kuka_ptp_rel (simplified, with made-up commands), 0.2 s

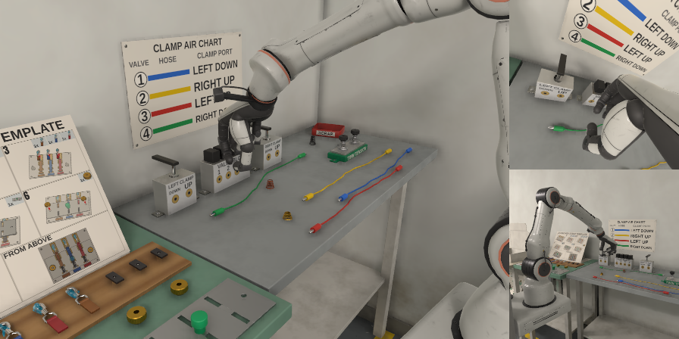R joints -5 10 106 -30 34 29, 683 37 105, 2 5 -100, 96 -28 0, 12, tips 24 43 155, 25 90 156, 9 62 105, -14 57 94, -30 55 85. Torso joints 430. Base. Camera -45 627 479, 69 -62 -38, -67 -74 0

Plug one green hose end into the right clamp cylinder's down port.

PTP_REL {A1 0.93, A2 0.74, A3 1.08, A4 10.64, A5 -4.38, A6 -17.21}
GRIP(11.3)
